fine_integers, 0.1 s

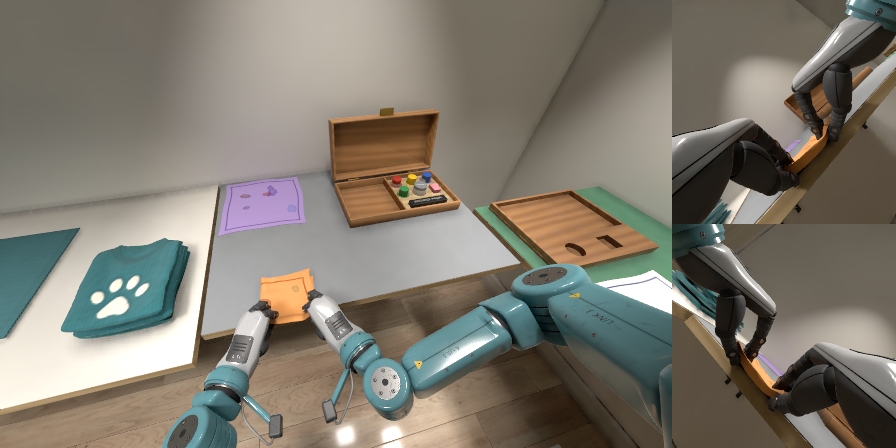R 448 -34 15, 64 24 -73, 69 26 68, 2, tips 15 36 126, 22 53 126, 4 53 127. L 449 49 15, 63 -25 -74, -69 26 -68, 2, tips 15 -36 125, 21 -54 127, 5 -53 127. Base. Head -14 43. Camera 174 -20 522, 70 -18 -69, -25 -97 0
44766,-3393,1541,14728,21313,8351,179,1530,3604,12613,2172,5298,12644,356,5269,12672,44875,4860,1529,-14701,21417,-8380,216,1533,-3603,12526,2133,-5386,12658,452,-5253,12678,0,0,0,-2492,7590

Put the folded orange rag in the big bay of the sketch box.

44896,-3422,1961,14885,21486,8194,0,1583,5064,12109,2062,4270,12306,454,4769,12369,45009,4898,1945,-14811,21568,-8192,22,1532,-4353,12378,2118,-4704,12484,455,-4678,12576,12,-8,0,-2495,7592
